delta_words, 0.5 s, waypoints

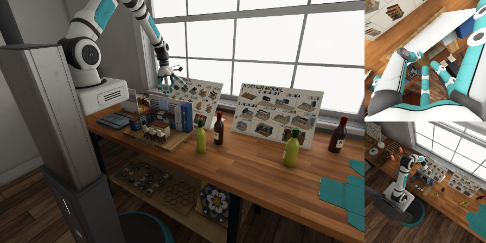R -106 369 1172, 9 97 -21, -58 -12 -81, 26, tips 0 -21 146, 112 -36 129, 12 17 147, -12 17 147, -113 -37 129. Base. Camera 614, -3 45 89, 100 6 0

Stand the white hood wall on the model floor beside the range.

R left 143 down 1 away 113 tipaway 2 tipleft 4 open 1t500500500i500500500m501500500r500499500l500500500 B500500500
